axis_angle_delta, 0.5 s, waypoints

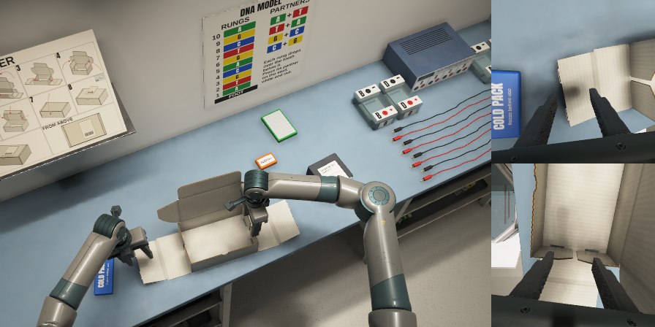R 637 -75 84, 0 0 -100, 100 -1 0, 66. L 640 295 59, 0 -21 -98, -1 -98 21, 56. Base. Camera -51 261 1685, 48 -21 -85, -32 -94 5

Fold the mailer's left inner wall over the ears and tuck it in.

right position: 0.0 0.0 -0.5; rotation: -0.32 0.94 0.13 0.1; gripper: 6.7
left position: -0.3 -1.2 -3.4; rotation: -0.99 -0.03 0.17 6.1
base: 0.0 0.0 0.0
